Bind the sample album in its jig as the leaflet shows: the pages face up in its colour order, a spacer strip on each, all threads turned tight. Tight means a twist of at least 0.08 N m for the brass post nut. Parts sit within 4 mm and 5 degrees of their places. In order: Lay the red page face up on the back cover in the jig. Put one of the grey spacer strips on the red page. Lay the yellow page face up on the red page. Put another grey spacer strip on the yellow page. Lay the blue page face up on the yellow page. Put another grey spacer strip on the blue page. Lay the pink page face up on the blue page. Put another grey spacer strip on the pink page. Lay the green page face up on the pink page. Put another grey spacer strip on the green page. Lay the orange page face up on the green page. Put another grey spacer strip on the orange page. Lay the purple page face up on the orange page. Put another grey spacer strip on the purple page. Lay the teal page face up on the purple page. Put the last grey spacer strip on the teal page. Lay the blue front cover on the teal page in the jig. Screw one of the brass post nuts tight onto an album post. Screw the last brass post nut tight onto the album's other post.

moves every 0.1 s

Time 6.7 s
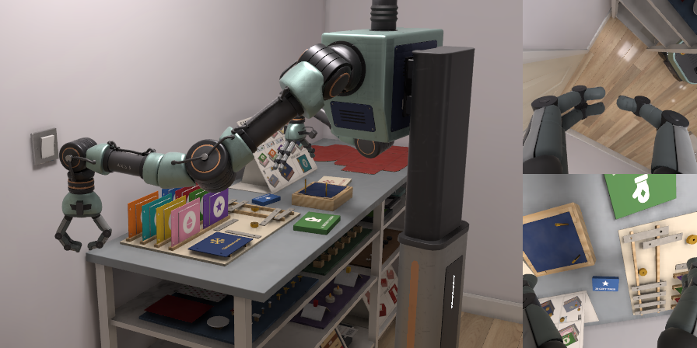C515 R528644806500600500438500421126t500398626i512602629m488602629e586612758 L392650626497600500599503511013t500517629i512487630m488487630e471593605

hold
hold
L503498500
hold
L503498500
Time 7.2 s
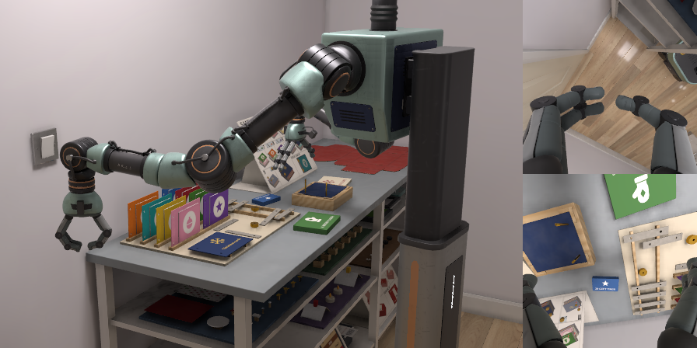C515 R528644806500600500438500421126t500398626i512602629m488602629e586612758 L393650626497600500599503511014t500516630i512485630m488485630e472593605

hold
hold
hold
B499496494
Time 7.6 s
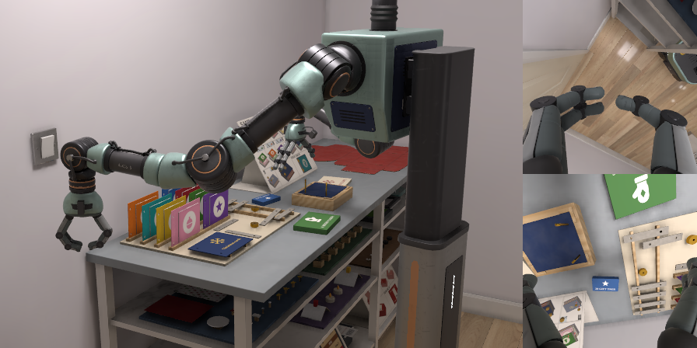C515 R528644806500600500438500421126t500398626i512602629m488602629e586612758 L393650626497600500599503511014t500516630i512485630m488485630e472593604

B498485479
B496472461
L505495504 B494462446
B492456438
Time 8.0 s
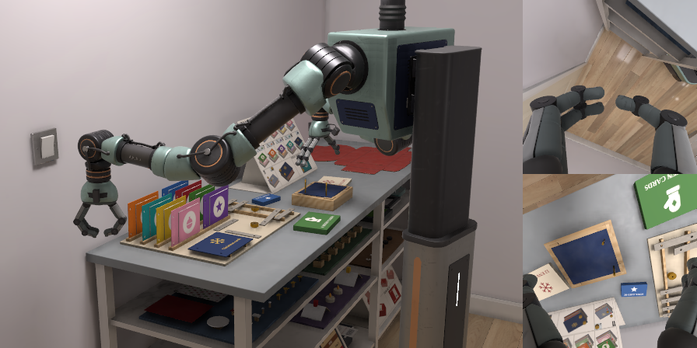C515 R555644819501600500429500429126t500398626i512602629m488602629e603612764 L399650658497600500600503499014t500516630i512485630m488485630e474593622

B491455435
B492459441
B494467452
B496477467
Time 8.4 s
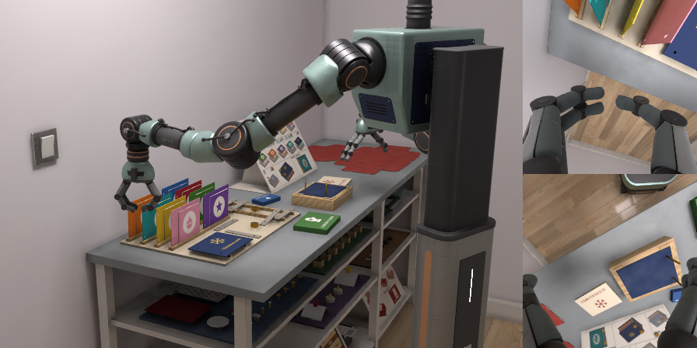C515 R591645832500600500420499440126t500398626i512602629m488602629e634612770 L413649695496600500599504484014t500516630i512485630m488485630e483593652

B499490484
B503493486
B507485474
B511473456
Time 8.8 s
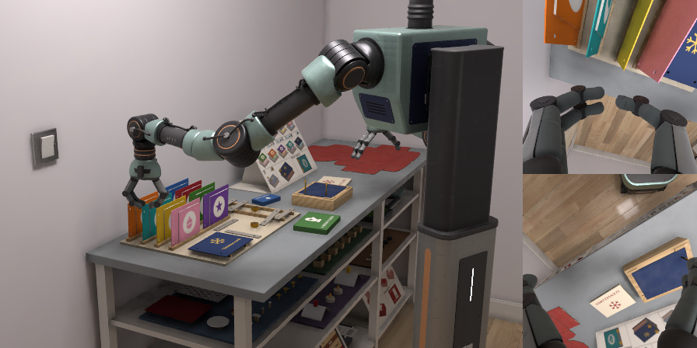C515 R605643835501600501415501447126t500398626i512602629m488602629e643612772 L417651712498600502597503477014t500516630i512485630m488485630e485593664

B513465443
B515460435
B515459434
B514462439
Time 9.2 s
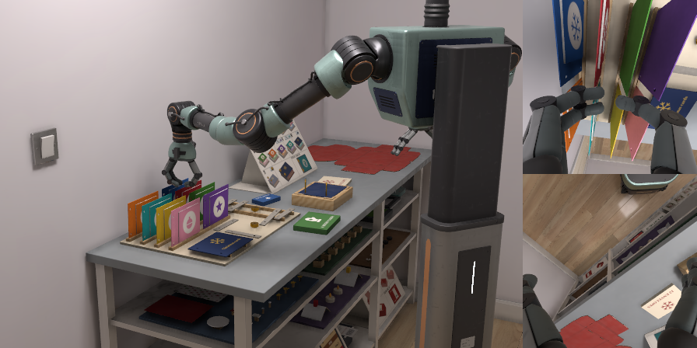C515 R642645848500600500408500461126t500398626i512602629m488602629e669612777 L437649757497600501592503461014t500516630i512485630m488485630e494593699

B510472453
B506482469
B503493486
hold
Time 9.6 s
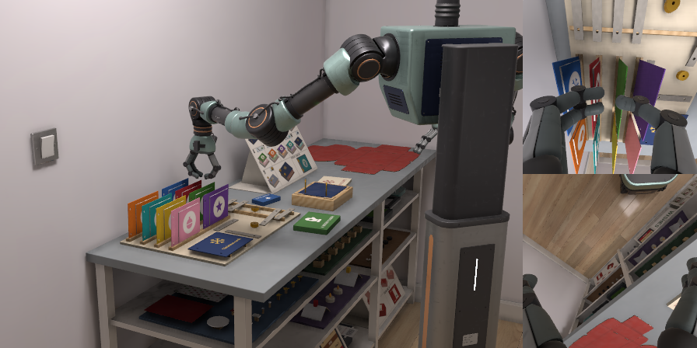C515 R664645851499600500404499470126t500398626i512602629m488602629e684612778 L450649780497600501588503452014t500516630i512485630m488485630e502593717

hold
hold
hold
hold
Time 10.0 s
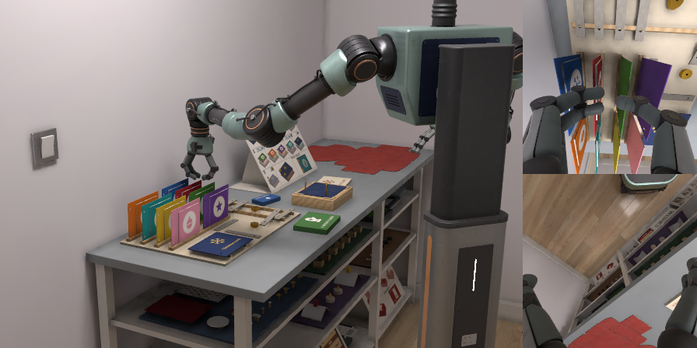C515 R662644851500600500405500470126t500398626i512602629m488602629e683612778 L449650780497600502588503453014t500516630i512485630m488485630e502593717

hold
hold
hold
hold
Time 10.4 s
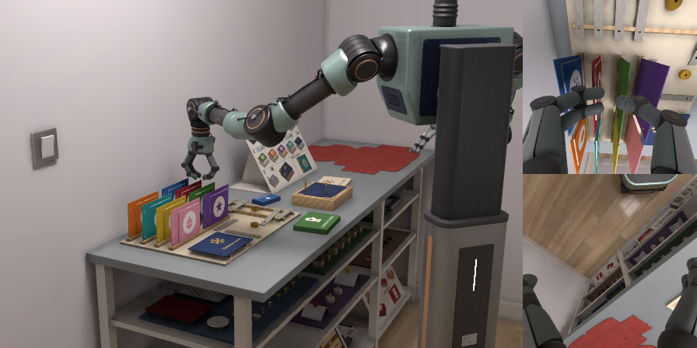C515 R662644851500600500405500470126t500398626i512602629m488602629e683612778 L449649780497600502588503453014t500516630i512485630m488485630e502593717

hold
hold
hold
hold
L493502504
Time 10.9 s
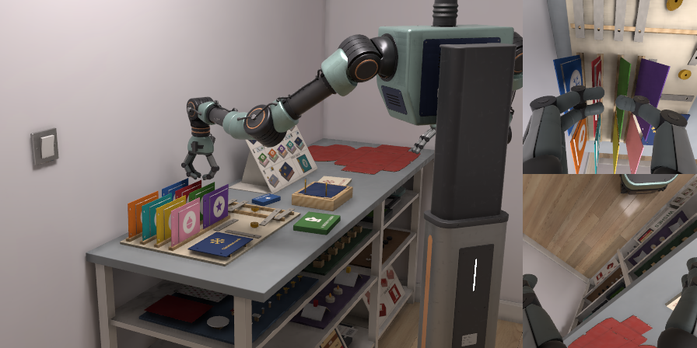C515 R662645851500600500405500470126t500398626i512602629m488602629e683612778 L449649780497600502588503453014t500516630i512485630m488485630e502593717

L485507508
L486512509
L491515506
L496516503
